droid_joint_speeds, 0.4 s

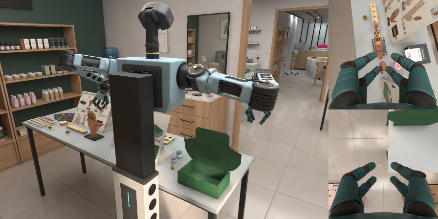R joints 127 104 -125 122 -97 95 110, 339 -430 1115, 0 0 -100, 0 100 0, 31, tips 19 -24 131, 19 24 131, -19 24 131, -19 -24 131. L joints 72 144 -106 140 -137 58 5, 157 571 1068, 11 50 -86, 99 -17 2, 32, tips 19 24 131, 19 -24 131, -19 -13 133, -19 14 134. Torso joints 863. Base. Camera -795 -691 1515, 77 57 -30, 59 -81 -1

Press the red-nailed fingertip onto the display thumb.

[0.00, 0.01, 0.00, 0.00, 0.00, 0.00, -0.01, 0.72, 0.000, 0.000, 0.000, 0.000, 0.000, 0.000, 0.000, 0.000, 0.000, 0.000, 0.000, 0.000, -0.07, -0.35, -0.36, -0.26, -0.45, -0.18, 0.58, 0.71, 0.000, 0.000, 0.000, 0.000, 0.000, 0.000, 0.000, 0.000, 0.000, 0.000, 0.000, 0.000, 0.001, 0.000, 0.000, 0.000]
